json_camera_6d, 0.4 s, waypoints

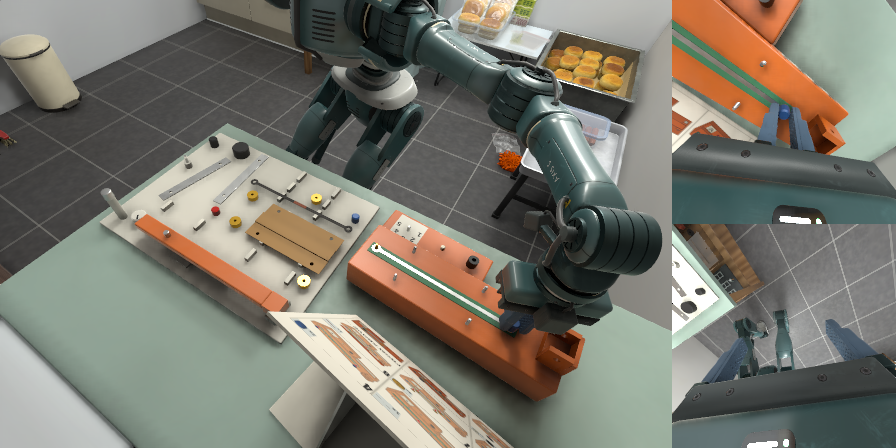R -378 -541 786, -2 62 79, -64 -62 46, 110. L 260 143 507, -3 61 79, 98 17 -9, 16. Base. Camera 561, 2 -62 -79
{"right": {"position": [-0.378, -0.541, 0.786], "rotation": [-0.772, 0.489, -0.406, -0.636, -0.616, 0.465], "gripper": 0.110}, "left": {"position": [0.260, 0.143, 0.507], "rotation": [0.196, -0.772, 0.605, 0.980, 0.174, -0.095], "gripper": 0.016}, "base": [0.000, 0.000, 0.000]}

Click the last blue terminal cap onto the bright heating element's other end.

{"right": {"position": [-0.379, -0.541, 0.786], "rotation": [-0.772, 0.489, -0.406, -0.635, -0.616, 0.465], "gripper": 0.110}, "left": {"position": [0.260, 0.140, 0.504], "rotation": [0.195, -0.773, 0.603, 0.980, 0.172, -0.097], "gripper": 0.026}, "base": [0.000, 0.000, 0.000]}
